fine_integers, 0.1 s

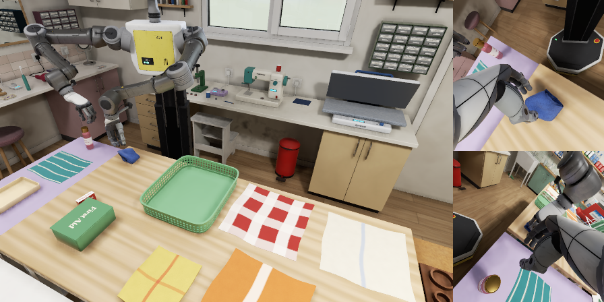R 438 -303 1032, 0 1 -100, 27 96 1, 37, tips 14 24 134, 25 77 135, 7 78 135, -11 78 131. L 529 -98 953, 31 34 -89, 58 67 45, 50, tips 13 -18 134, 25 -84 135, 7 -84 135, -11 -84 131. Base. Camera 1618 494 1658, -83 -5 -55, -7 100 2
43765,-30335,103173,4205,31124,128,3731,1417,2395,13431,2474,7724,13512,672,7766,13545,-1129,7798,13141,52931,-9823,95310,10119,27115,6457,4975,1317,-1779,13427,2464,-8351,13501,653,-8397,13519,-1130,-8435,13145,0,0,0

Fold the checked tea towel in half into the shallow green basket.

43766,-30302,103186,4204,31123,105,3744,1381,2382,13429,2473,7731,13510,671,7772,13542,-1127,7804,13138,54496,-9029,95595,9717,28142,4620,5016,1276,-1750,13425,2461,-8367,13503,650,-8400,13515,-1127,-8446,13146,-6,-4,0
